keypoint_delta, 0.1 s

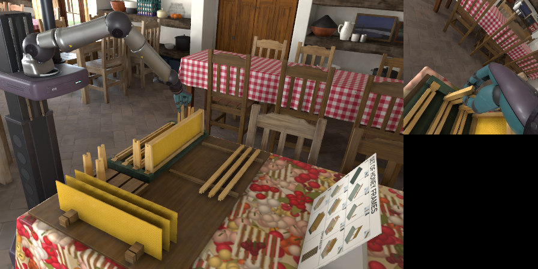R -76 625 1522, 5 100 3, 45 -5 89, 10, tips 15 33 124, 24 58 125, 7 58 125, -10 43 56, -22 42 51. Base. Camera 1526, 2 45 89, 100 -5 0

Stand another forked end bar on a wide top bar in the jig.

R500472500494500486508499514t500493500i500509500m500509500r500498504l500498503 B500500500
